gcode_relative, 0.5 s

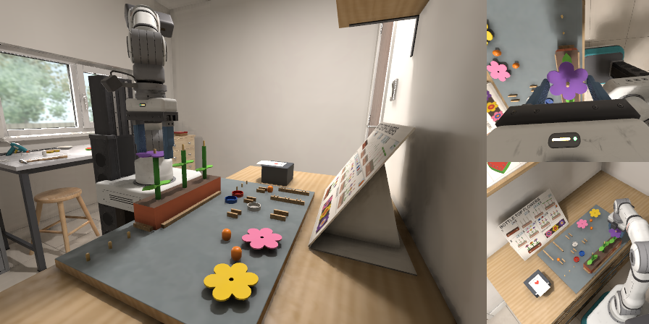R 350 -276 191, 0 0 -100, -100 2 0, 74. Camera 748 -665 281, -39 90 -21, 91 40 2

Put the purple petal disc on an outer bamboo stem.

G91 G1 X0.4 Y0.2 Z-3.5 A0.0 B0.0 C0.0 S67.8
